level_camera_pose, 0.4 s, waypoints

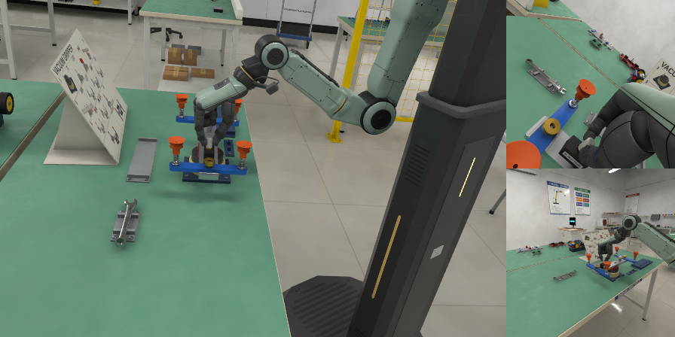R -53 492 1019, -5 100 -1, -98 -5 -21, 0, tips 19 44 148, 22 70 150, 8 54 76, -14 52 68. Base. Camera 1432, 6 48 87, 99 -11 0
R487623505495600499402495479000t500500500i500500500m500500500r500500500 B500500500

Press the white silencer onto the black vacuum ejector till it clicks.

R487627505496600499402496479000t506537482i507464481
